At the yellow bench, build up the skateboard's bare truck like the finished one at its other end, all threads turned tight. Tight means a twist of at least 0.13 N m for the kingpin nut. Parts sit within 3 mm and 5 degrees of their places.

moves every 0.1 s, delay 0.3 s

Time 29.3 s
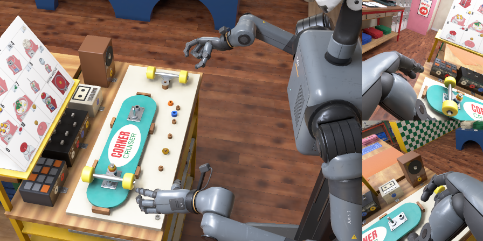C546 R510761568440568457450510586031t517512613i527576609m506544575r487541567e638753566 L482770433469561573592499540096t517513622i529394623m506393625r482393621e602755377

R488520463505497494500t500502499i500499500m500500501r500499500e478512496 L477521477498492494500
R491513472503498496500t501514495i499491497m500500499r500500499e481501513 L485514485499495496500
R494509479502497497500t502521492i499484493m500500497r500500497e476477550 L491509490499497497500
R496510482502497497500t500497500i500504501m500500501r500500501e465457573 L493507492499497498500
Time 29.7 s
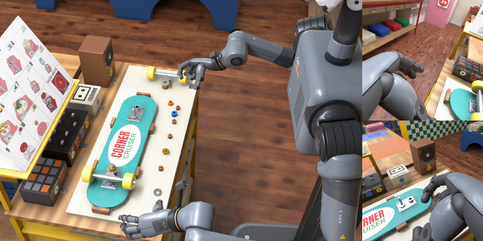C546 R505770551448575460446507584022t517519610i526570608m506544574r487541566e631758565 L472780422466566568586492551096t517513622i529394623m506393625r482393621e596756378

R496511484502498497500m500500502e456451566 L492507493499497498500
R494513479502498497500e443450552 L490508491499497498500
R491515471503497496500e428452537 L490509490499497498500
R490518468505497495500e422461519 L491509489500497498500
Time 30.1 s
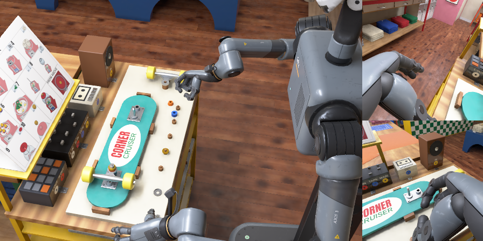C546 R503775542453579461443506582009t518529606i526565606m506544574r487540565e619750582 L468784417466568565583488555096t517513622i529394623m506393625r482393621e591757379

R489520465505497494500e424475501 L494505493500498498500
R489521462505496494500e430489486
R488522458506496494500e436500476
R487523455506495493500e444509467
